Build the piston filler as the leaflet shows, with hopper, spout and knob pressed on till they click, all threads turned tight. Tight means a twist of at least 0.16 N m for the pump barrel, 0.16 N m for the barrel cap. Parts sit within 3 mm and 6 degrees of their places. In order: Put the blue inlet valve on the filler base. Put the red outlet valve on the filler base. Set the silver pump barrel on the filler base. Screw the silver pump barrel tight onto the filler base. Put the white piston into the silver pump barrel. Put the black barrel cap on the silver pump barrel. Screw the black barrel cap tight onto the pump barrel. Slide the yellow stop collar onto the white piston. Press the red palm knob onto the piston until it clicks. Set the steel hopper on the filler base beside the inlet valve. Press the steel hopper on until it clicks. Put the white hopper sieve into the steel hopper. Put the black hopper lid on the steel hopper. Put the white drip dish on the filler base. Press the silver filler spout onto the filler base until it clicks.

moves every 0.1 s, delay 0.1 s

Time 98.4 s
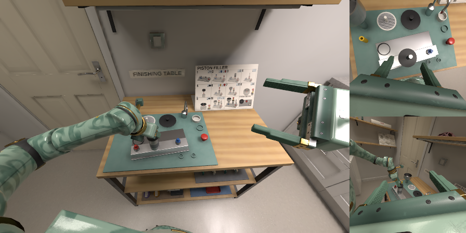C545 R545543305412507548542461582110e620586230 L471611334514588545595501470072e396580292

L457521492
L452520504501500500496
L452518513
L453515520504498499488
L455514526509496497500
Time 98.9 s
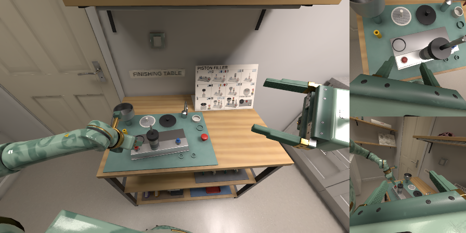C545 R545543305412507548542461582110e620586230 L450622333514586549595501470068e376570276

L458515532513495496493
L462517536516494496500
L469520538517493496492
L477523538517493496500
L486522532514494497500
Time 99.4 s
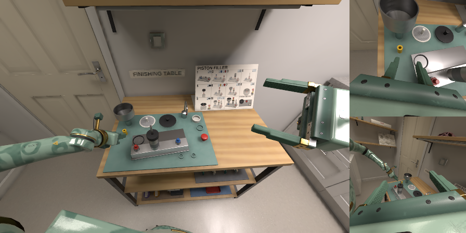C545 R545543305412507548542461582110e620586230 L428631350514572568598501479045e370564268

L493518524510495498500
L498511514507497499500
L500504506
L501501501501499499497
hold
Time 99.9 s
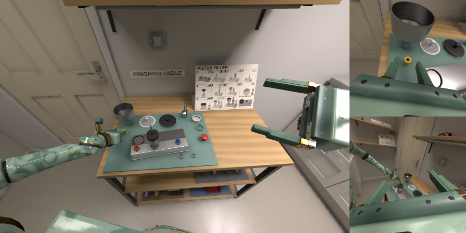C545 R545543305412507548542461582110e620586230 L424639361511559580599502485045e375575267

hold
hold
hold
L501506505
L502513510
L503518513
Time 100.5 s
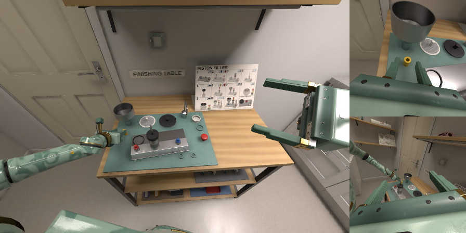C545 R545543305412507548542461582110e620586230 L424640361511559580599501486042e376576268

L503519514
L502516512500500501500
L501511508
L501505504
hold
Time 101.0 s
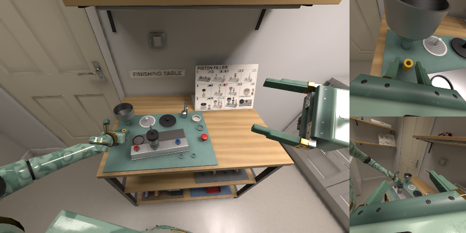C545 R545543305412507548542461582110e620586230 L426649368510559580599502486042e382583271

L500500499
L500500499500500500460
hold
L500500500
hold
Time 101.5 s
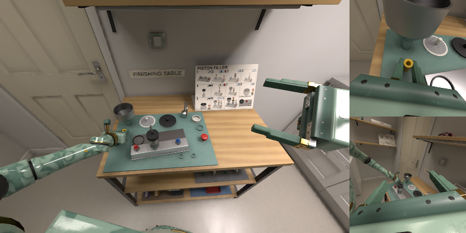C545 R545543305412507548542461582110e620586230 L426649368510559580599502486021e383584271

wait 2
L501489499500501500500
L504477498500503500500
L509465495500508500500
L515458492500512500500
L518454490499515500500
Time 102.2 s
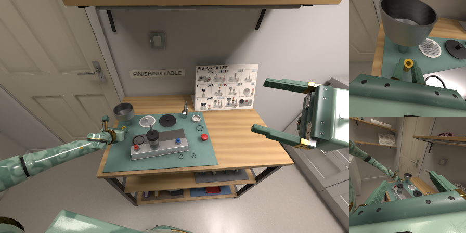C545 R545543305412507548542461582110e620586230 L428641367515559579598502481021e379578272

L520452489499516500500
L522452488500516499500
L524454486500516499500
L527456484500516500500
L530457483500516500500
